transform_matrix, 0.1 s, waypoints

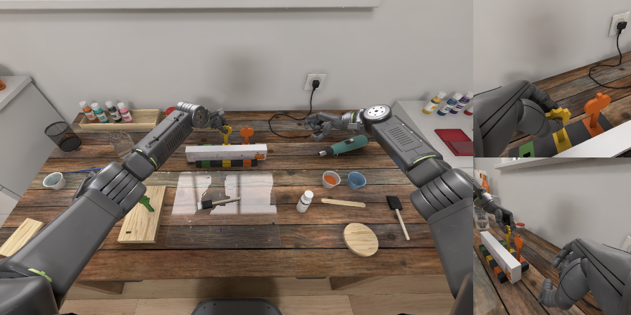R 642 -245 922, -10 59 -80, 88 43 21, 12, tips 15 22 91, 15 57 91, 5 37 62, -8 34 55, -18 33 50. L 697 42 886, -2 -49 -87, -100 -6 6, 4, tips 13 -29 105, 20 -46 105, 5 -47 105, -8 -34 54, -18 -32 49. Base. Head 0 52. Camera 131 -1 1438, 62 0 -79, 0 -100 0
right matrix: -0.463 0.880 -0.100 0.642 0.684 0.427 0.591 -0.245 0.563 0.205 -0.800 0.922; gripper: 0.012; thumb: 0.015 0.022 0.091; index: 0.015 0.057 0.091; middle: 0.005 0.037 0.062; ring: -0.008 0.034 0.055; little: -0.018 0.033 0.050
left matrix: 0.078 -0.997 -0.020 0.697 -0.872 -0.059 -0.485 0.042 0.483 0.055 -0.874 0.886; gripper: 0.004; thumb: 0.013 -0.029 0.105; index: 0.020 -0.046 0.105; middle: 0.005 -0.047 0.105; ring: -0.008 -0.034 0.054; little: -0.018 -0.032 0.049
base: 0.000 0.000 0.000
head: 0.001 0.901

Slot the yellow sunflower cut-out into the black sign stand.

right matrix: -0.466 0.880 -0.096 0.642 0.690 0.429 0.583 -0.245 0.554 0.205 -0.807 0.922; gripper: 0.013; thumb: 0.015 0.021 0.091; index: 0.014 0.058 0.092; middle: 0.005 0.036 0.062
left matrix: 0.078 -0.997 -0.020 0.696 -0.872 -0.059 -0.485 0.042 0.482 0.055 -0.874 0.874; gripper: 0.005; thumb: 0.013 -0.028 0.105; ring: -0.008 -0.034 0.055; little: -0.018 -0.033 0.050
head: -0.004 0.899
